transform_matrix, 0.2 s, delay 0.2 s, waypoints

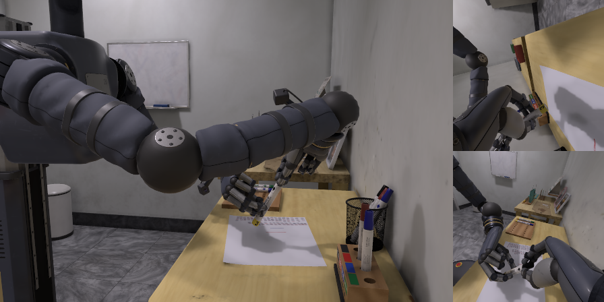R 537 -52 159, -45 16 -88, 17 98 9, 6, tips 15 38 124, 24 57 125, 6 59 125, -10 41 57, -21 40 52. L 492 -34 87, 84 -29 -47, 33 95 0, 10, tips 14 -34 124, 23 -59 125, 5 -59 125, -10 -43 56, -22 -42 51. Base. Camera 473 -866 354, -7 98 -16, 100 7 0
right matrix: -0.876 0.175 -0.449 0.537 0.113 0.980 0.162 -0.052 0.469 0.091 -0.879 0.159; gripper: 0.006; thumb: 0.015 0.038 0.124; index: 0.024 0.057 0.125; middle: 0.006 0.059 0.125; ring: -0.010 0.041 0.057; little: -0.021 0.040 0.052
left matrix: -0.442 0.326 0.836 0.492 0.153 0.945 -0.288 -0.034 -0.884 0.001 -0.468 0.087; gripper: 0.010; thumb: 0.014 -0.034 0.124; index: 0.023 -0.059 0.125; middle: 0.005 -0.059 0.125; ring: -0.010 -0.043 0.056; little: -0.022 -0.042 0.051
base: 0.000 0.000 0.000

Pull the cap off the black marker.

right matrix: -0.880 0.178 -0.440 0.539 0.118 0.980 0.159 -0.053 0.459 0.088 -0.884 0.164; gripper: 0.000; thumb: 0.017 0.054 0.117; index: 0.022 0.050 0.122; middle: 0.005 0.048 0.120; ring: -0.010 0.042 0.057
left matrix: -0.444 0.325 0.835 0.492 0.153 0.946 -0.287 -0.033 -0.883 0.001 -0.470 0.086; gripper: 0.000; thumb: 0.018 -0.062 0.112; index: 0.021 -0.045 0.119; middle: 0.005 -0.045 0.118; little: -0.021 -0.041 0.051
